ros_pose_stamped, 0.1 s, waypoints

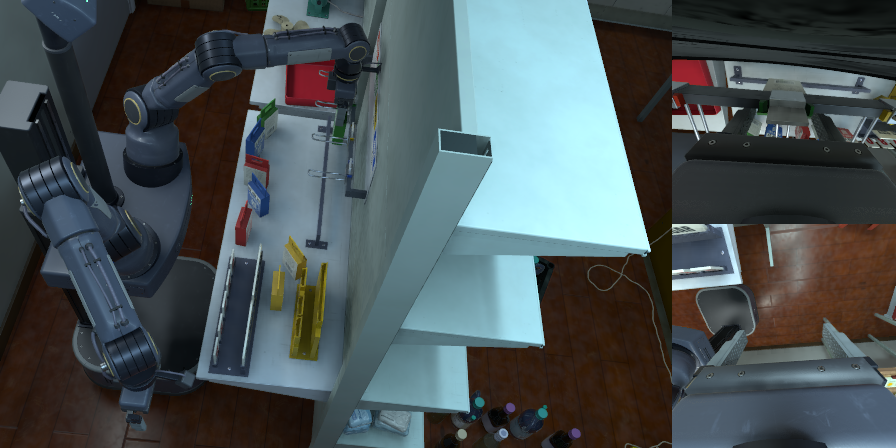R 226 -548 223, 0 0 -100, 0 -100 0, 110. L 552 238 260, 1 0 -100, 0 -100 0, 80. Base. Camera 459 -895 1436, 7 55 -83, 99 7 13
right_pose: {position: {x: 0.2262, y: -0.5482, z: 0.2225}, orientation: {x: 1.000, y: 0.000, z: -0.002, w: 0.001}}
right_gripper: {position: 0.1100}
left_pose: {position: {x: 0.5523, y: 0.2383, z: 0.2595}, orientation: {x: 1.000, y: 0.000, z: 0.004, w: 0.001}}
left_gripper: {position: 0.0800}
base: {forward: 0.0000, left: 0.0000, turn_left: 0.000}

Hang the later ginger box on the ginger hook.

right_pose: {position: {x: 0.2264, y: -0.5481, z: 0.2226}, orientation: {x: 1.000, y: 0.000, z: 0.000, w: -0.001}}
left_pose: {position: {x: 0.4982, y: 0.2303, z: 0.2754}, orientation: {x: 1.000, y: -0.002, z: 0.001, w: 0.000}}
base: {forward: 0.0000, left: 0.0002, turn_left: 0.000}
